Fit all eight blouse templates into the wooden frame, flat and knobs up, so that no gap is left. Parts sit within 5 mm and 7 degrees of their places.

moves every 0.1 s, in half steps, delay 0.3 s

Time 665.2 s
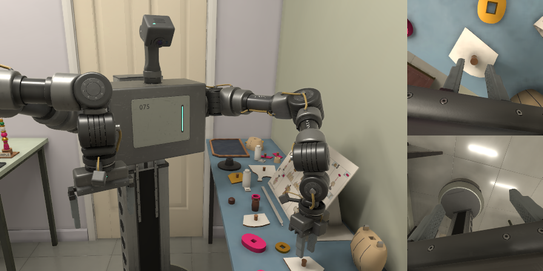C516 R445595406500600500414500450110e385518401 L576640434500600500585500552036e584543489

hold
hold
hold
L500508498500500500494
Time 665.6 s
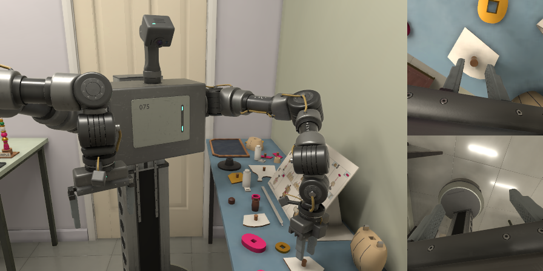C516 R445595406500600500414500450110e385518401 L576641434500600500585500553036e583545489

L501516496500500500491
L501526496
L500528498500500500494
L500528500
L500522500
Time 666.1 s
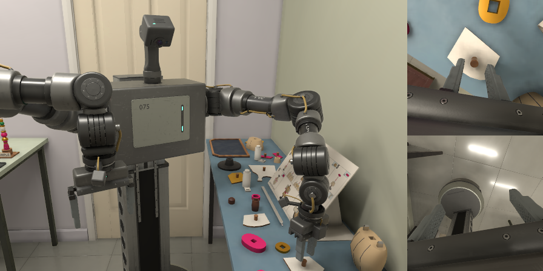C516 R445594406500600500414500450110e385518401 L576642434500600500585500553036e583546488

L500512500
hold
hold
L500500500500500500476
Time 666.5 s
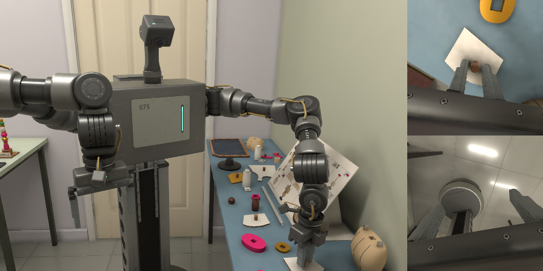C516 R445595406500600500414500450110e385518401 L577647433500600500585500553024e582549488

hold
hold
hold
hold
hold
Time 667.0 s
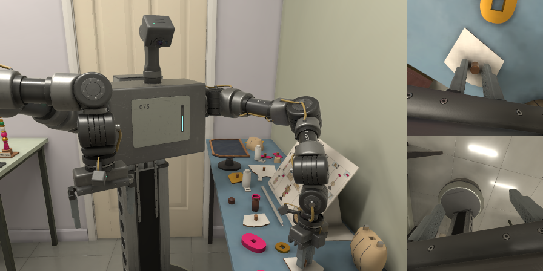C516 R445595406500600500414500450110e385518401 L576648433500600500585500553024e582550487

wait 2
L500488500
L500474502500502500500
L500452502500504500500
L499438506500512500500
L495436515500532500500
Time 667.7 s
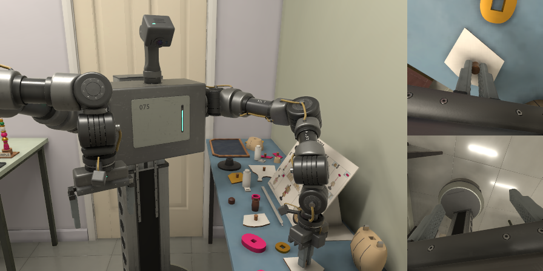C516 R445595406500600500414500450110e385518401 L576648433500600500585500553012e582550487

L493444531500554500500e514442527
L489456543500572500500
L488462549500580500500
L484466548502584500500
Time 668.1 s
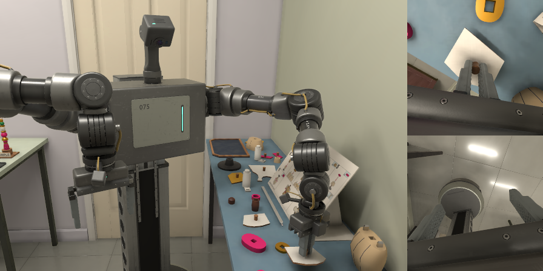C516 R445595406500600500414500450110e385518401 L576637434500600500589500546012e584543490

L482468548502586500500
L479470543502584500500e508458528
L477472543500584500500e506458527
L474472538500584500500e502460523
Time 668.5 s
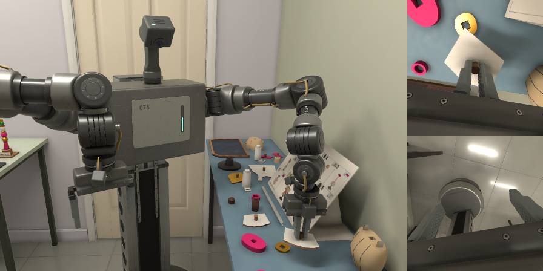C516 R445594406500600500414500450110e385518401 L574630443500600500600500497012e588533497

L472472538500586500500e501464520
L468472535502586500500e497466516
L464474535502584500500e501478516
L461474530502584500500e504488513
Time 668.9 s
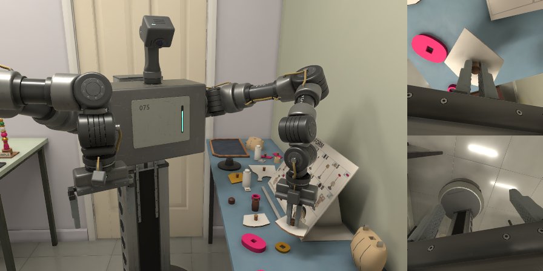C516 R445595406500600500414500450110e385518401 L570624451500600500584500445012e589525502

L457474527500584500500e500486510
L455476525500580500500e495478505
L455476525500574500500e489474502
L458478522502562500500e488476498
